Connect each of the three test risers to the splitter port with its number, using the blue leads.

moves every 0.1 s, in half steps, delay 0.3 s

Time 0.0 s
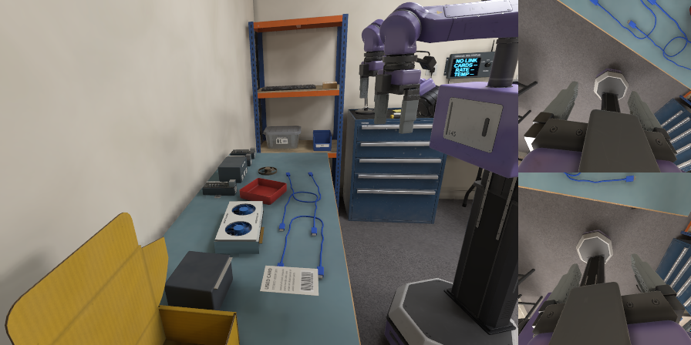C522 R601543524500600500482500598094e639510596 L579545421500600500482500598094e660496400

hold
B504500498
B513500494
B526500488
B540499482
B552499477
R490504501 B560499474
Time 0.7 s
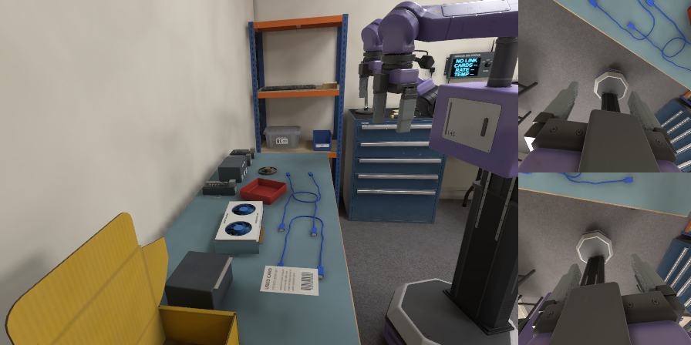C522 R600543524499600500483500599094e638510596 L577545422499600500483500599094e658496400

B565498472
L500500502 B568498469
B568498470
B564498474
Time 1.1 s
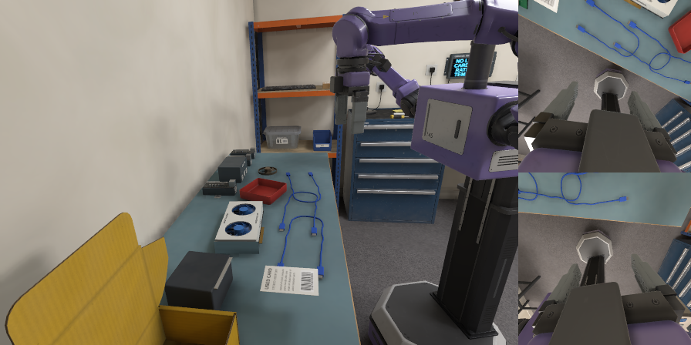C522 R580543528500600500490500599094e625510597 L550546427500600500489500599094e634496400

B557499475
B548499480
B536499484
L508496497 B523500489
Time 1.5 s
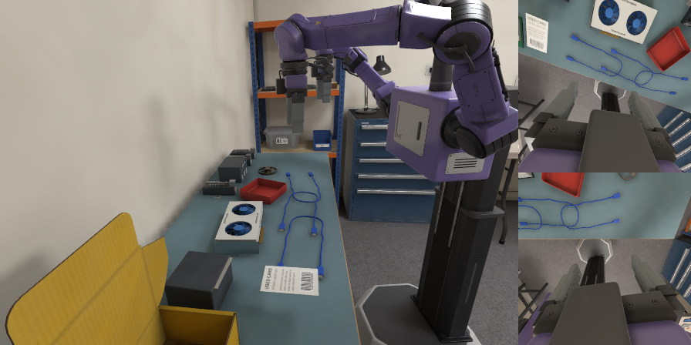C522 R557544535500600500498500600094e608510599 L518546437500600500498500600094e599496403

hold
hold
L508496497
R504498498
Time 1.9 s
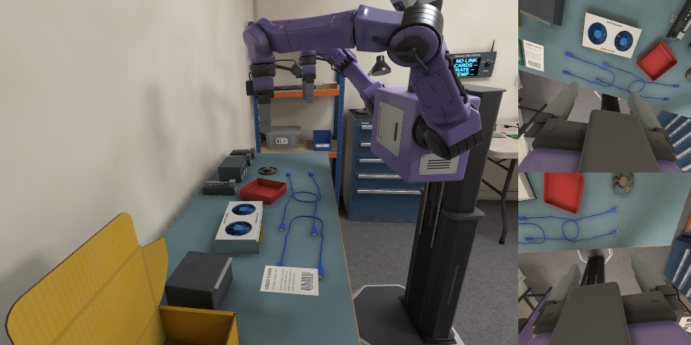C522 R545544538500600500502500600094e597510601 L503546442500600500502500600094e579496405

hold
hold
hold
hold
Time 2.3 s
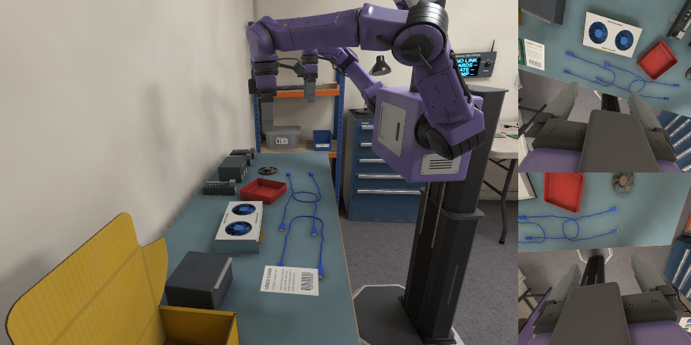C522 R546543538500600500502500600094e597510601 L504545442500600500502500600094e579496405

R502500500500502500497
R496514502500508500500
R489534507500520500493
R481564516500538500500
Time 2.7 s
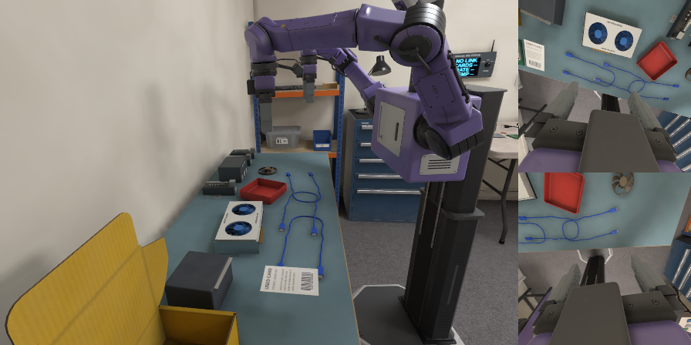C522 R546543538500600500502500600094e597510601 L504545442500600500502500600094e579496405

R474588522500554500491
R470608526500566500500e490540523
R466618527500572500492e488540521
R464622527500574500500e485542519
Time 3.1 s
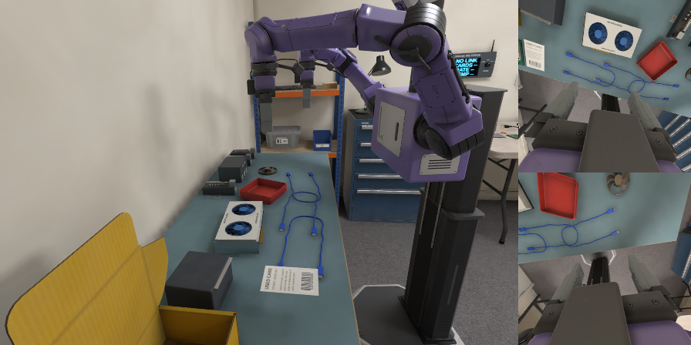C522 R544550539500600500517500599075e597512602 L504545442500600500502500600094e579496405

R464622529500574500492e487536515
R464620529500574502500e485536513
R464620529500574502491e483532509
R464622527500574502500e478530504
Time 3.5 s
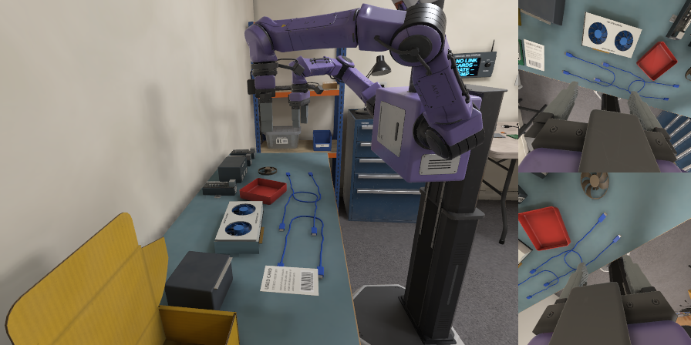C522 R538571544501600500557500582059e595518606 L504545442500600500502500600094e579496405

R464622527500574502493e474528500
R464618527500572502500e472526496
R466610527500568502497e471524494
R474586520500554502500
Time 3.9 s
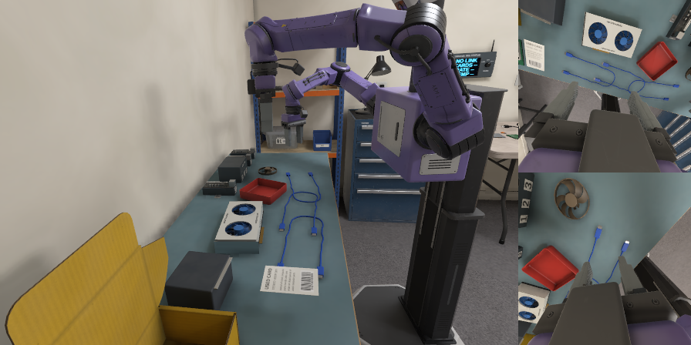C522 R532593549501600500587499549043e591524607 L504545442500600500502500600094e579496405

R481560514500538502500
R489530507500520502500
hold
hold
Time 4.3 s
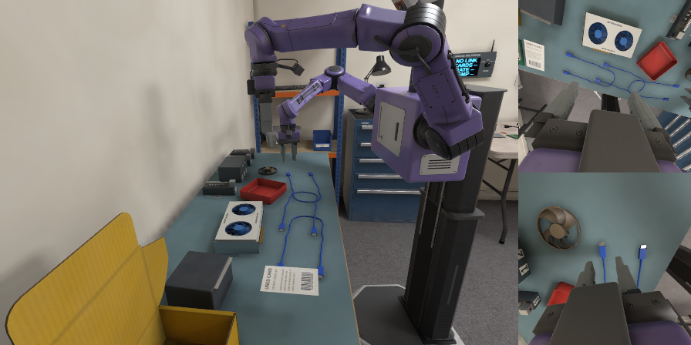C522 R526611554501600500599499513040e586528606 L504545442500600500502500600094e579496405

hold
R500500500
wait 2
R502514496500500500497
R503530492500502500496
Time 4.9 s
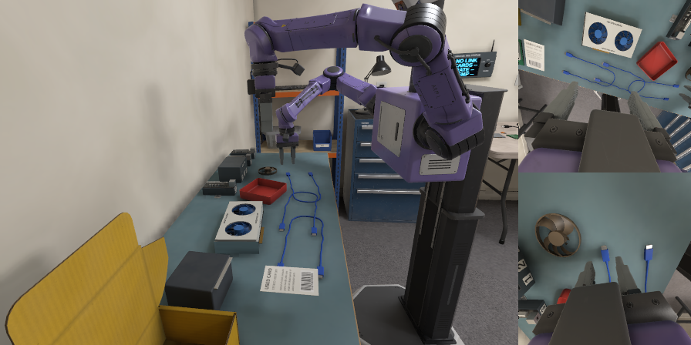C522 R525614554500600500600500507040e585529605 L504545442500600500502500600094e579496405

R505554488
R503564486e475522492
R503558490
R502542494498500500500
hold
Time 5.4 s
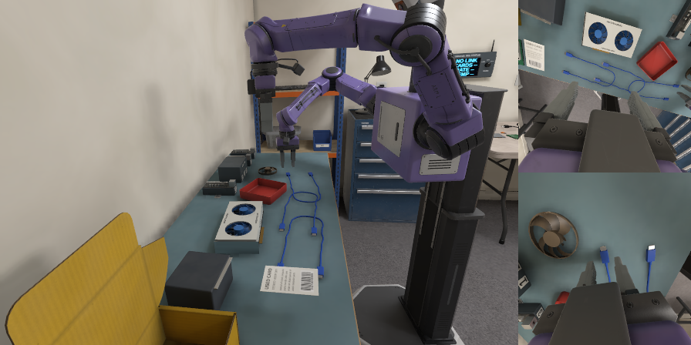C522 R526618553500600500600500506036e583530604 L504545442500600500502500600094e579496405

R500508500498500500464
hold
hold
hold
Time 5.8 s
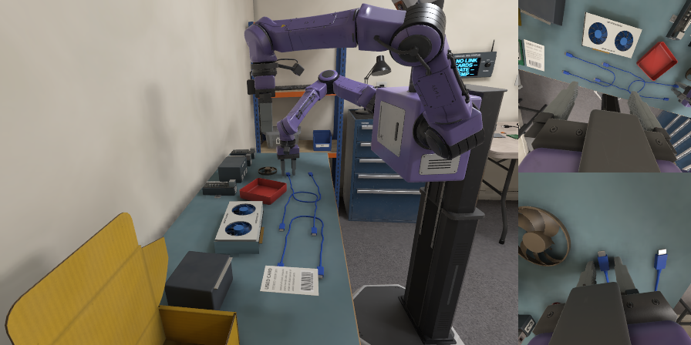C522 R526627552500600500600500506036e579533603 L504545442500600500502500600094e579496405

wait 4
R500498500
R500488500500498500500
R498476500500492500500
R490456499500474500500
R480442500500452500500
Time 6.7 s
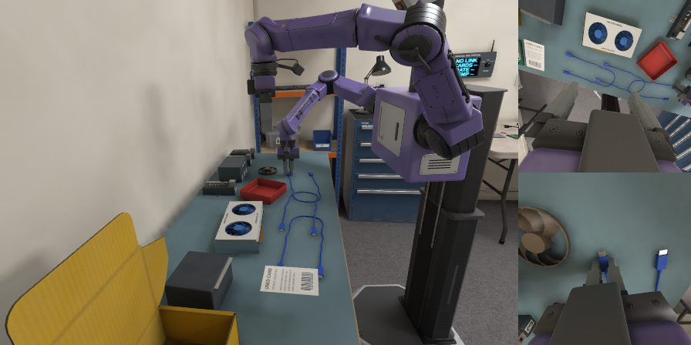C522 R526627552500600499600500506016e579533604 L504545442500600500502500600094e579496405

R466432499500428500500e500496498
R456436497500408500500e491500493
R444450498500398500500e479508486
R434468497500394500500e468512478
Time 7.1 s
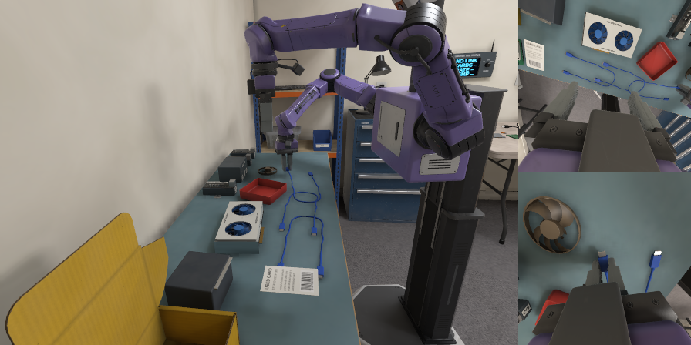C522 R524619552500600499597500524016e581531604 L504545442500600500502500600094e579496405

R424488498500394502500e458520471
R417502497500396502500e451526466
R413518495500412502500e447532458
R415528495500432502500e446534454
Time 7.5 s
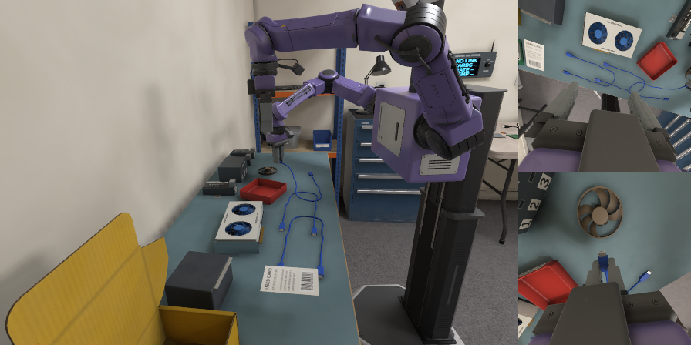C522 R514611551501600499566500575016e578532602 L504545442500600500502500600094e579496405

R430532498500460502500e455534459
R450528498500480502500e467524468
R472518500
R488510499
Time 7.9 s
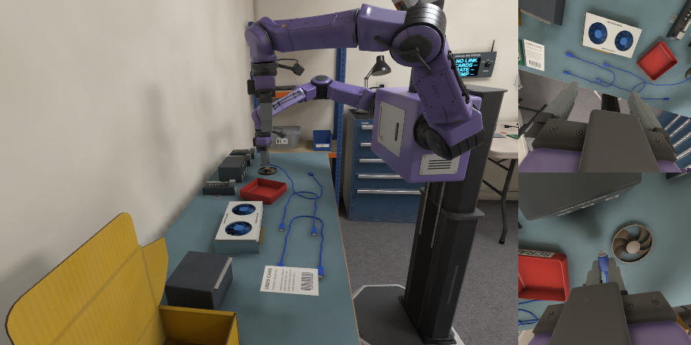C522 R499614551501600499520500598016e569537595 L504545442500600500502500600094e579496405

hold
hold
hold
hold
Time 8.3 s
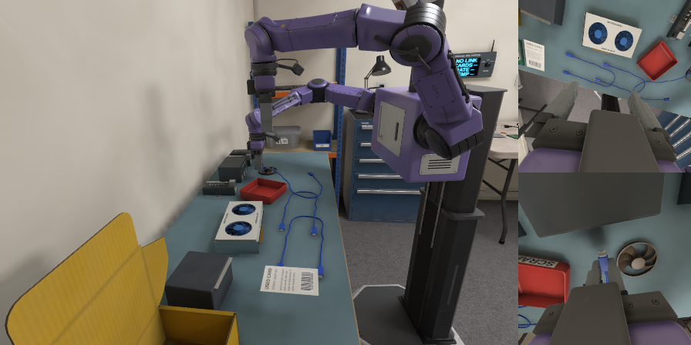C522 R494617551500600499515501599016e564540591 L504545442500600500502500600094e579496405

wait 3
R482500505
R467500511
R453500512
R455500510
R462500507
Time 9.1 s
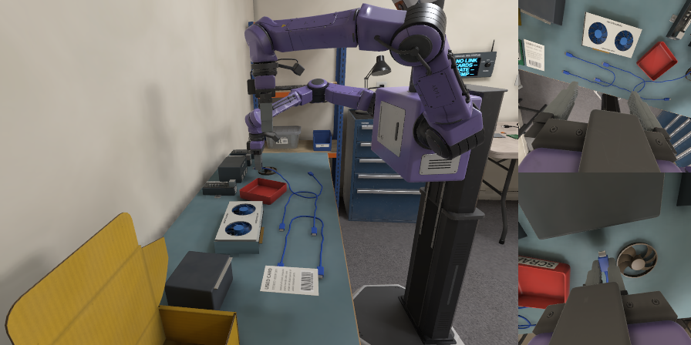C522 R492617551500600499515501599016e564540590 L504545442500600500502500600094e579496405

R474498504
R482500503
R484500501
R482500503
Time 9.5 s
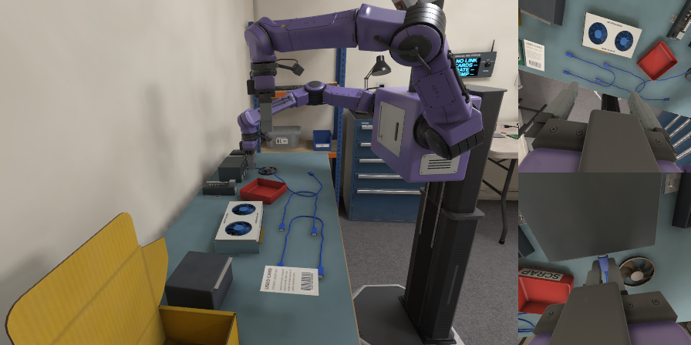C522 R485617553501600499515500599016e560542585 L504545442500600500502500600094e579496405

R480500504
R474500504
R470500504
R470502506
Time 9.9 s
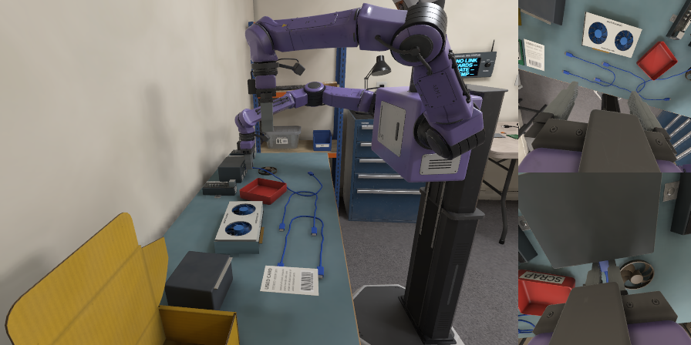C522 R483617553501600499515501599016e559543582 L504545442500600500502500600094e579496405

hold
R486502503
R496502502e507498517
R500500502
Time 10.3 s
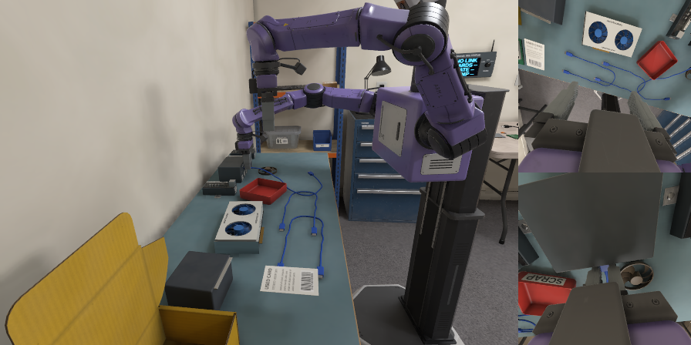C522 R481617553503600499515500599016e557544579 L505545442500600500502500600094e579496405

R504500500500500504500
hold
hold
hold
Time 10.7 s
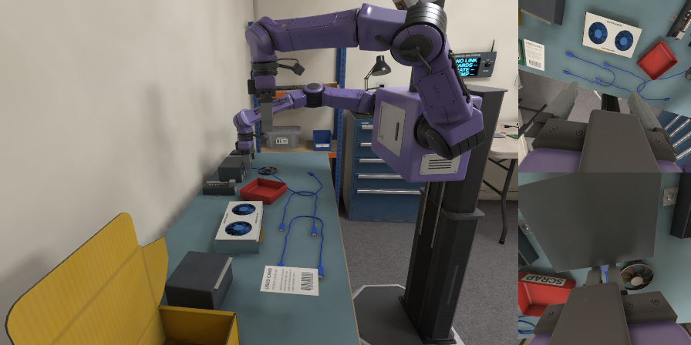C522 R481617553501600499515500599016e558544581 L504545442500600500502500600094e579496405

R502500500500500500514
hold
hold
hold
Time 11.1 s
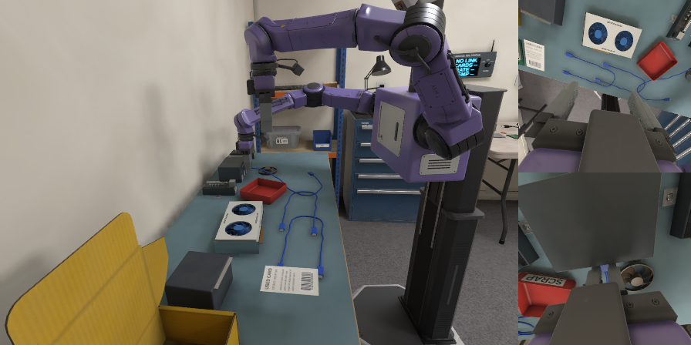C522 R481617553500600500515500599016e558544582 L504545442500600500502500600094e579496405

hold
hold
R502498500
R506488500
R516474499500504500506
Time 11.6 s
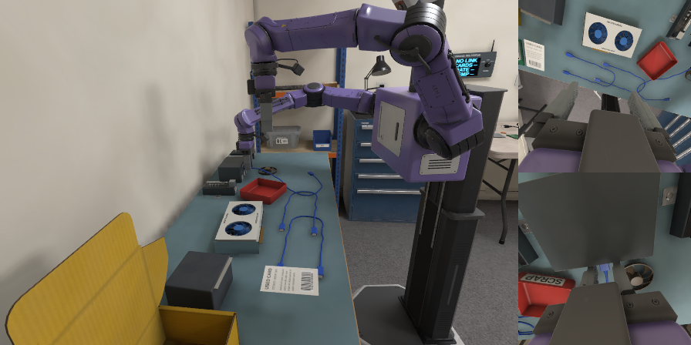C522 R481617553500600500515500599030e558544582 L504545442500600500502500600094e579496405

R536456497500514500500
R562446497500528500504
R592452499500546500500e557452566
R616466501500562498500e572456575
R633482502500572498500e580464576
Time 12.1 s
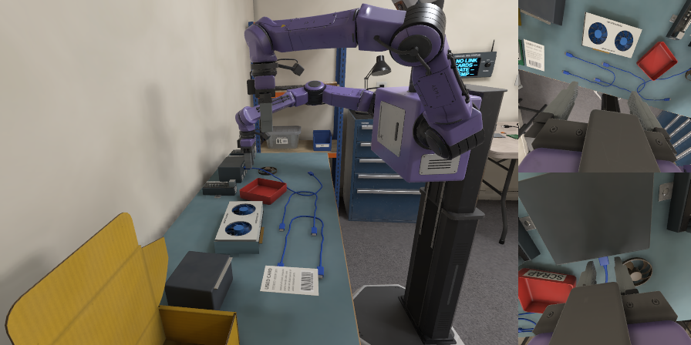C522 R484613553500600500518500598036e560541584 L504545442500600500502500600094e579496405

R639492501500576498500e582470570
R643500501500578498500e585480565
R642502499500578498500e585488559
R642504499498578498500e587498555
